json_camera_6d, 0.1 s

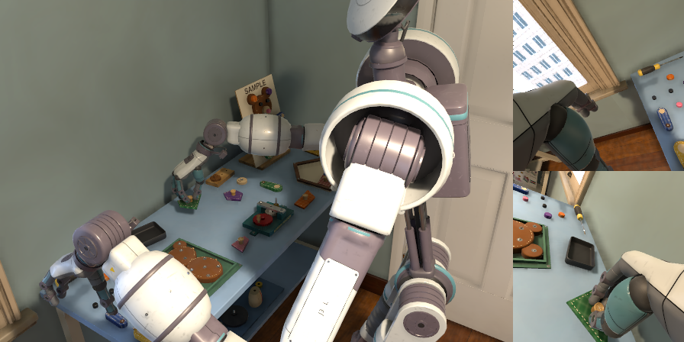R -235 89 1809, 4 87 50, -95 18 -24, 10, tips 21 42 153, 34 71 155, 9 73 154. L -387 292 1144, 5 87 50, 94 13 -32, 119, tips 21 13 152, 30 -130 154, 6 -130 154. Base. Camera 1045, -4 -87 -50
{"right": {"position": [-0.235, 0.089, 1.809], "rotation": [0.295, 0.465, -0.835, -0.955, 0.179, -0.238], "gripper": 0.010, "thumb": [0.021, 0.042, 0.153], "index": [0.034, 0.071, 0.155], "middle": [0.009, 0.073, 0.154]}, "left": {"position": [-0.387, 0.292, 1.144], "rotation": [0.345, -0.482, 0.805, 0.938, 0.134, -0.321], "gripper": 0.119, "thumb": [0.021, 0.013, 0.152], "index": [0.030, -0.130, 0.154], "middle": [0.006, -0.130, 0.154]}, "base": [0.000, 0.000, 0.000]}

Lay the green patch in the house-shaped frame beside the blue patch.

{"right": {"position": [-0.187, 0.054, 1.818], "rotation": [0.045, 0.493, -0.869, -0.999, 0.049, -0.024], "gripper": 0.000, "thumb": [0.022, 0.050, 0.151], "index": [0.033, 0.066, 0.153], "middle": [0.009, 0.068, 0.152]}, "left": {"position": [-0.386, 0.292, 1.144], "rotation": [0.344, -0.481, 0.806, 0.938, 0.135, -0.320], "gripper": 0.119, "thumb": [0.021, 0.013, 0.152], "index": [0.030, -0.130, 0.154], "middle": [0.006, -0.130, 0.154]}, "base": [0.000, 0.000, 0.000]}
